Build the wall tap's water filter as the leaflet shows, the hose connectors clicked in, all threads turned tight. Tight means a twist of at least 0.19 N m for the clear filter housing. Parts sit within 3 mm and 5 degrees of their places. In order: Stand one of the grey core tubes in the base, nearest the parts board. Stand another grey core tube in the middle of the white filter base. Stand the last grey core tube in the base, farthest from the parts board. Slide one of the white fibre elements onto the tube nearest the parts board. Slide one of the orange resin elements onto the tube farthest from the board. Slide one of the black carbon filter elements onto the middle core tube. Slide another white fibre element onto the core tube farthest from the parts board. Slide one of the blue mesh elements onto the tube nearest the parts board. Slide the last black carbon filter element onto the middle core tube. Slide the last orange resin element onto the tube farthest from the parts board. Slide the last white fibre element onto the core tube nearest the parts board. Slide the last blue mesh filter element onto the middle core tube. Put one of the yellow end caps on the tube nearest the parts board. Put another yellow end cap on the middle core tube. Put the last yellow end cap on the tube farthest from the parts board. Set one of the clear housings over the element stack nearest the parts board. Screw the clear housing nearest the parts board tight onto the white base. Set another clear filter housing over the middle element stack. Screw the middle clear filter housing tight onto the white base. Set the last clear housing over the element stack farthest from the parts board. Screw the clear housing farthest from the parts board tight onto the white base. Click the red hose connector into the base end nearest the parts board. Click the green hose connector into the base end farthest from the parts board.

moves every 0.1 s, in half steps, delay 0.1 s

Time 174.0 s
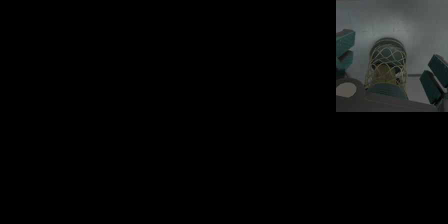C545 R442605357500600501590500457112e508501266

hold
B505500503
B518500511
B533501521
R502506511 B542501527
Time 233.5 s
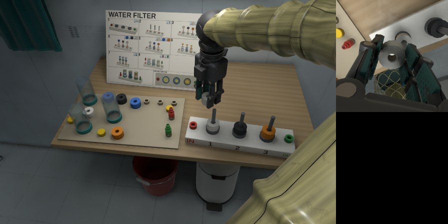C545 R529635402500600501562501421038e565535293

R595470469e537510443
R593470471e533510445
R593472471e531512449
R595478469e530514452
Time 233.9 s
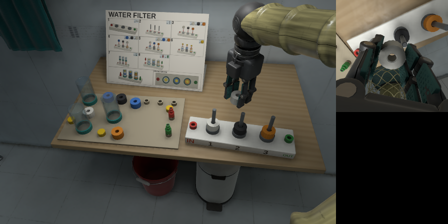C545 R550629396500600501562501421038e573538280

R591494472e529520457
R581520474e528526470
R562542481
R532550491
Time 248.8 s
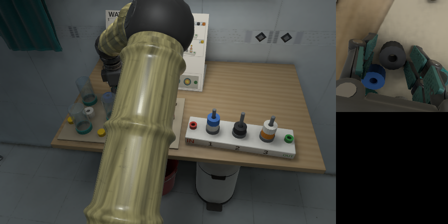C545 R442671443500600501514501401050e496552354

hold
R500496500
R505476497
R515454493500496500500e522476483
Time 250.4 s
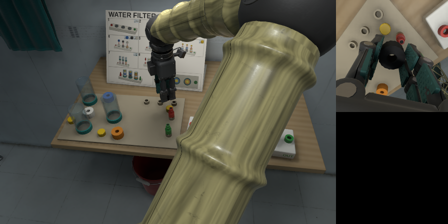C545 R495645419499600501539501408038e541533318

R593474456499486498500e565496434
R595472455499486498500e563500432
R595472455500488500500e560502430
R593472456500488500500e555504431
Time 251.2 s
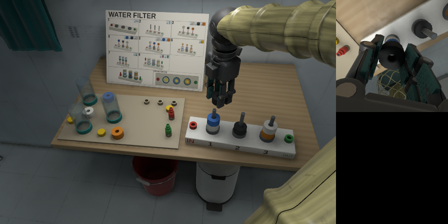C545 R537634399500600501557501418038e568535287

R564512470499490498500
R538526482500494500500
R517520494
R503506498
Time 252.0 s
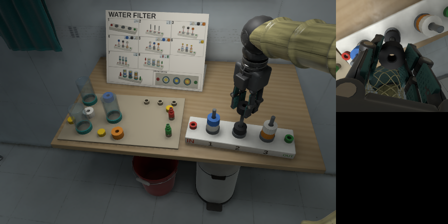C545 R550637393500600501562501421038e573539282

R500516500
R500524500
R498530501e505514508
R498550501e510522515
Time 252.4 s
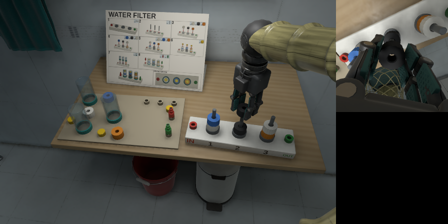C545 R550641394500600501561501421038e574541283

R500566500e509524521
R500558500e506520517
R500538500
R499516498
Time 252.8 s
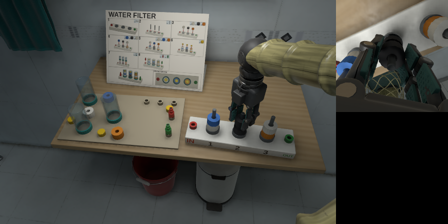C545 R551654394500600501562501421038e575545287

R499504498
hold
hold
R500502500500500500520
hold
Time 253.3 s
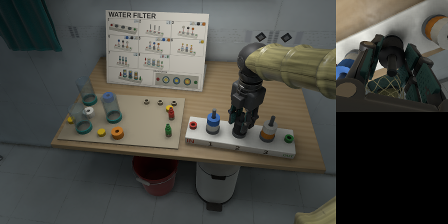C545 R550655394500600501562501421038e575545287

hold
hold
R498484501
R498462501
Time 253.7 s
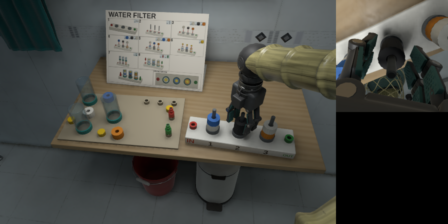C545 R551655394500600501562501421058e575545287

R491440501
R478424500e489474483
R457424504500502500500e482470490
R431442504e470466505
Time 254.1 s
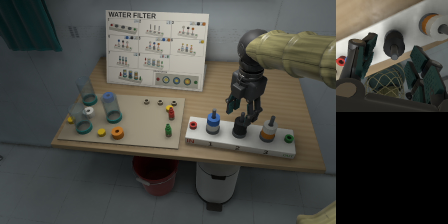C545 R547641394500600501561501421058e572538284

R411468506499502498500e464466521
R402496507499502498500e462474534
R397514507500502500500e461480542
R399524506e460484545
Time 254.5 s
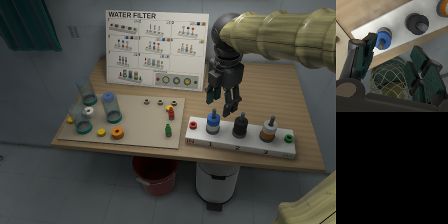C545 R528636395501600501560500420058e563532290

R401526505499502503500e458484549
R401526505e456486550
R399526506500502500500e452488551
R399526506500504500500e450490552
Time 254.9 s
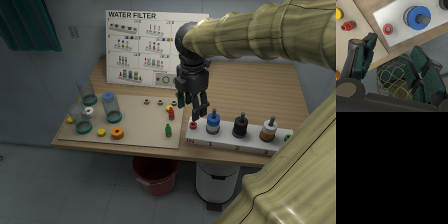C545 R506642396501600500559500419058e553529302

R399524506e446492552
R402524507501502502500e443492552
R399526506e441494553
R399526506500502500500e438496552
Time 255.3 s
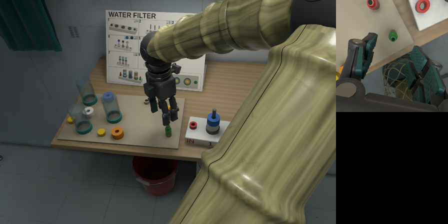C545 R483648397501600501557500418058e539526314

R401526505500502500500e434500553
R399526506501502502500e432502549
R403528506501502502500e433504548
R410530504e435506547
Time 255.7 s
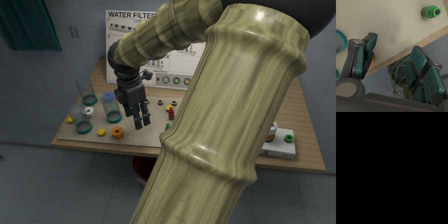C545 R461654398501600501556500417058e524527325

R424530504500502500500e442508540
R444532503
R468526502
R488510500
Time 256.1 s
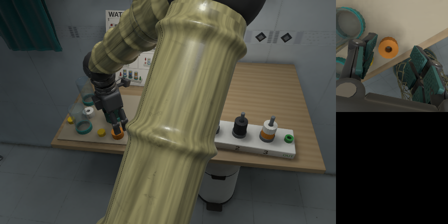C545 R446661399501600500555500416058e513529332

R497500499501500502500
hold
hold
R502516499
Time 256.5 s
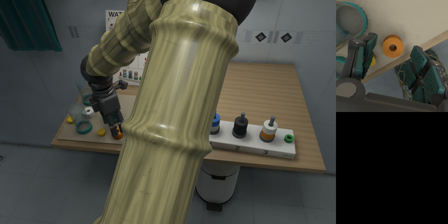C545 R445662399501600501555500416058e513529332

R502532499
R502538499e496518517
R502534499e500518514
R502526499
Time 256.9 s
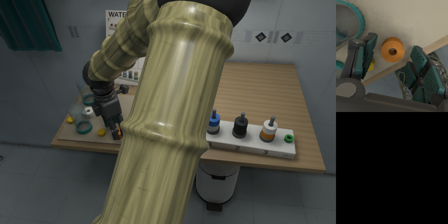C545 R446668399501600501555500416058e512532336

R500514500
hold
hold
R500500500500500500478
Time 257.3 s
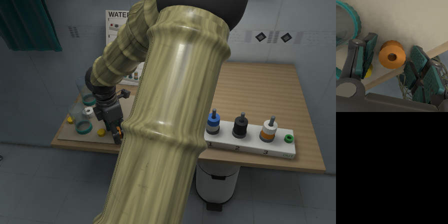C545 R446671399501600501555500416058e511533337

hold
hold
hold
R499496498
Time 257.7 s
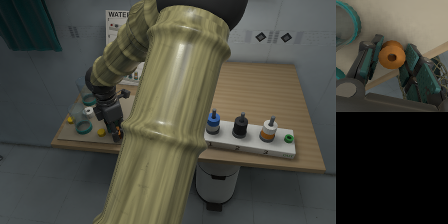C545 R446671399501600501555500416039e511533337

R502474499500500500497
R504448499
R519424500e534470461
R536416496e551472450
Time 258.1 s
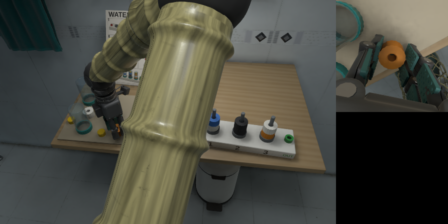C545 R447663399501600501555500416039e515528331

R562422496500498500500e563474442
R581436493e569482441
R597454492500498500500e574490442
R603472490e574500445
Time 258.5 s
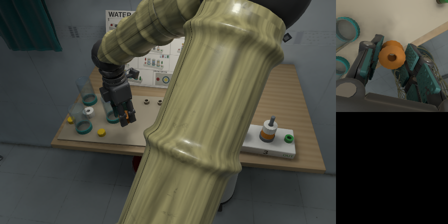C545 R461647398500600501555501417039e530524318

R607480492500498500500e572506446
R607484492e569508448
R606484491499498498500e564510449
R608484490499498498500e562512448
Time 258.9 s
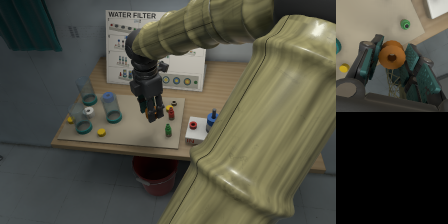C545 R485643396500600501557501418039e546526306

R607484492e558514446
R607482492499498498500e554516448
R606482491e552516447
R606484491500498500500e548518449
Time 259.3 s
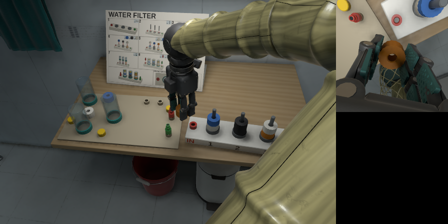C545 R509639394500600501558501419039e559530294

R609484491500498500500e547520451
R609484491499498498500e543520453
R607482492e538520456
R604484492499498498500e535522458
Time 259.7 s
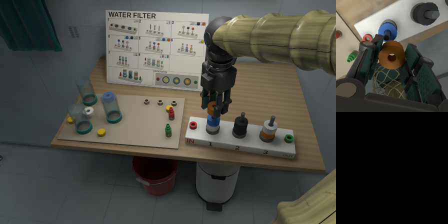C545 R531636392499600501559501419039e567534285

R606484491e532522460
R607486492501498497500e531522463
R603494493e528524470
R594504491500498500500e525526479
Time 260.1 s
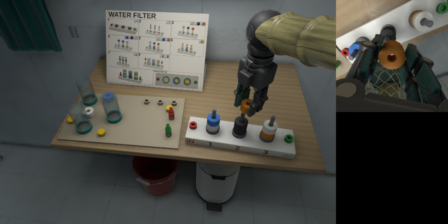C545 R558632390500600501561501421039e577540275

R571520495e518524488
R544530498e513520498
R519522500
hold
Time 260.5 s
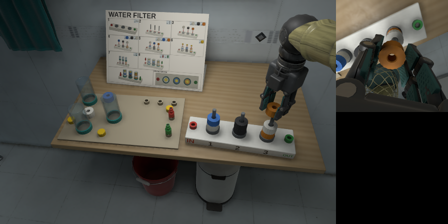C545 R572637389499600501561501421039e580545273

hold
R497498499
hold
R498508501
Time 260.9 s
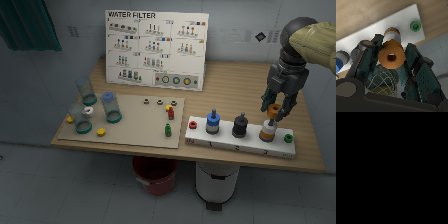C545 R572637389500600501561501421039e580545273

R498516501499500498500
R498522501
R498526501
R499534498
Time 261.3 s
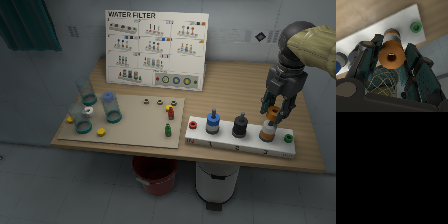C545 R572641389501600501561500421038e580546275

R499536498e509518503
R499528498e508516502
R499520498
R497510499
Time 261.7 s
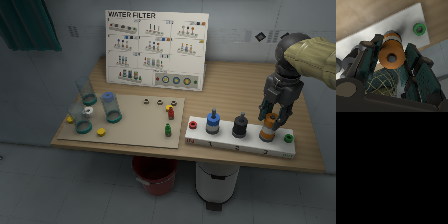C545 R572647389501600501561500421038e581548276

hold
R500502500
hold
R500502500500500500519
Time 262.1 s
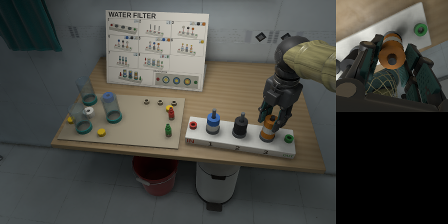C545 R572648389500600501561500421038e581548276

hold
hold
hold
R497494499
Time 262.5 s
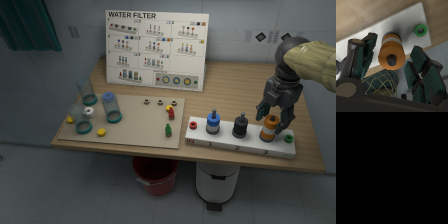C545 R572649389500600500561500421058e581549276

R496472501500498500500
R492450503
R468440506500496500500e488476496
R439442513502494499500e481472508
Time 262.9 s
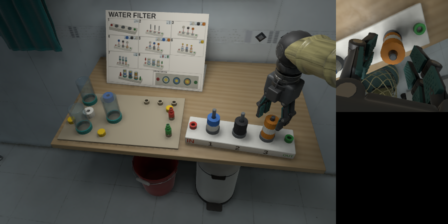C545 R571641389500600501562500422058e580545275

R413464521500492500500e473472525
R398488523500492500500e468476540
R395500525500492500500e466478546
R394502524500494500500e465480549
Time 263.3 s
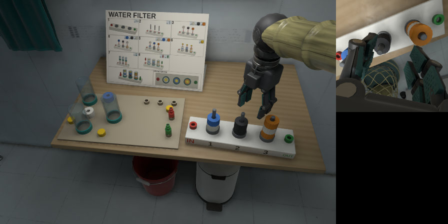C545 R551635394501600501567500425058e573539282

R393502527500494500500e463482550
R392502525500492500500e460482552
R393502527501492502500e457482552
R394502524501492502500e456484553
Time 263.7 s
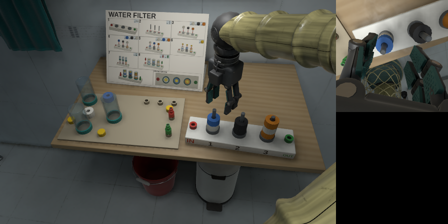C545 R527636399501600501571500429058e563534294

R394502524500492500500e454488554
R394502524500492500500e452490555
R395502525501492502500e448490553
R395502525501492502500e447492554
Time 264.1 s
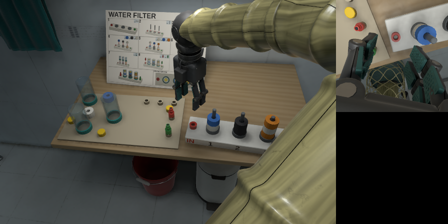C545 R504637404501600501575499434058e552531306

R397502524501492502500e444494553
R394502524501492502500e441496553
R394502524500492500500e439498554
R394500524500494500500e437500553
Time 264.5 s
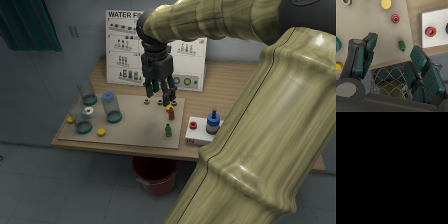C545 R480638409501600501579500438058e538530318

R395502525501494502500e436502551
R394504524501492502500e435504550
R395502525501492502500e432506549
R394502524500492500500e430510546
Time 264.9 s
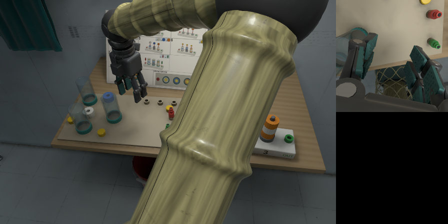C545 R457638415501600501582500443058e523531330

R392502525500492500500e427512545
R395502525501492502500e426514544
R395502525501492502500e426516541
R397506524501492502500e426520541
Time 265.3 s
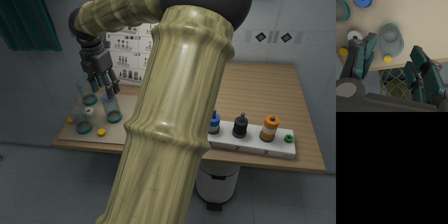C545 R433639420501600501585499448058e506534339

R406522521500494500500e431526540
R423542517500494500500
R454570511501494502500
R488586503501496502500e487540528
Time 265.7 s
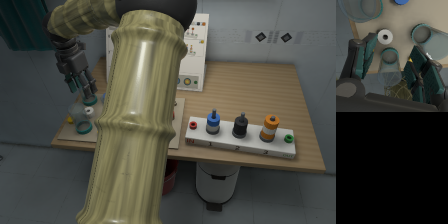C545 R414646424501600500588499452058e492541348

R502584499501496502500e499540524
R504564499e499528517
R500532500e498514508
R499508498
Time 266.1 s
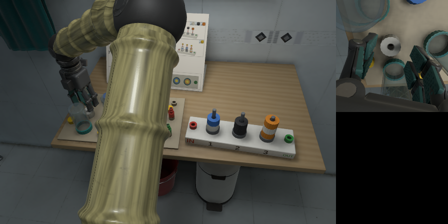C545 R414662424501600500589500454058e492547352

hold
hold
hold
R500500500
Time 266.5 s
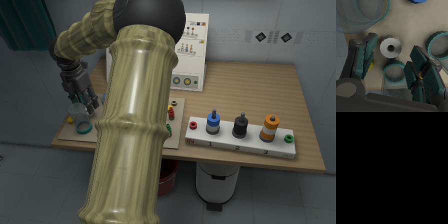C545 R414662424500600501589500454058e492547352

R500508500
R497524499
R496534501
R498536501
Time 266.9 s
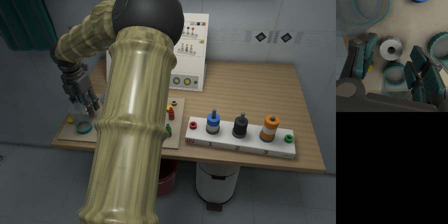C545 R413667424501600501589500454058e491549353

R500528500
R499518498e503512508
R499510498
R500504500
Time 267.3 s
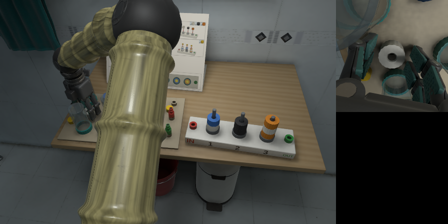C545 R413672424500600501589500454058e490552355

hold
R500498500500500500478
hold
hold
